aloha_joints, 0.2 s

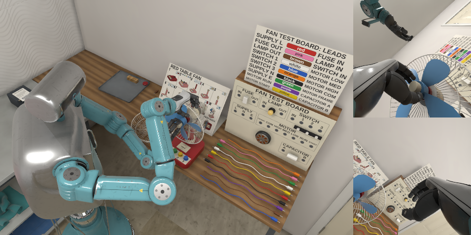R joints 88 27 -46 113 41 -90 32, 548 -87 469, 53 1 -85, 76 45 47, 34, tips 15 23 125, 21 71 125, 4 71 126. L joints 50 -3 -83 69 -83 -104 88, 543 22 266, 87 50 1, 1 2 -100, 38, tips 15 -20 124, 21 -73 125, 4 -73 126. Torso joints 348. Base. Camera 173 -850 1281, 27 65 -71, 93 -36 2
[0.875, -0.057, -1.448, 1.207, -1.445, -1.822, 1.535, 0.40, 0.015, -0.020, 0.124, 0.021, -0.073, 0.125, 0.004, -0.073, 0.126, 1.528, 0.472, -0.810, 1.971, 0.714, -1.569, 0.555, 0.35, 0.015, 0.023, 0.125, 0.021, 0.071, 0.125, 0.004, 0.071, 0.126, 0.348, 0.000, 0.000, 0.000]

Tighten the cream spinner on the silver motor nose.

[0.870, -0.100, -1.421, 1.145, -1.454, -1.859, 1.629, 0.30, 0.015, -0.025, 0.124, 0.021, -0.068, 0.125, 0.004, -0.068, 0.126, 1.528, 0.471, -0.810, 1.971, 0.714, -1.568, 0.555, 0.35, 0.015, 0.023, 0.125, 0.021, 0.071, 0.125, 0.004, 0.071, 0.126, 0.348, 0.000, 0.000, 0.000]
